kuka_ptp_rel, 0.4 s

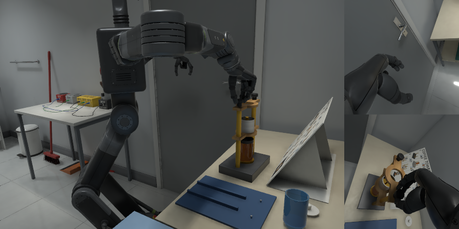R joints 108 77 -111 128 71 -53 34, 400 -264 309, 0 0 -100, 92 39 0, 20, tips 14 28 124, 24 63 125, 7 63 125, -10 40 60, -21 40 54. L joints -20 64 45 132 66 -89 26, 324 426 344, 0 0 -100, -100 -10 0, 70, tips 15 -4 124, 24 -89 126, 6 -90 126, -10 -40 66, -22 -39 59. Torso joints 378. Base. Camera 41 -1089 503, 12 96 -27, 99 -14 -5

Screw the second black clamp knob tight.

R: PTP_REL {A1 -3.51, A2 -12.27, A3 3.44, A4 3.94, A5 -12.07, A6 -29.40, A7 52.37}
R: GRIP(5.5)
R: SET_index({index_x -0.6, index_y -0.3, index_z -0.9})
R: SET_ring({ring_x 0.1, ring_y 0.9, ring_z -0.9})
R: SET_little({little_x -0.3, little_y 1.0, little_z -2.2})
L: GRIP(70.5)
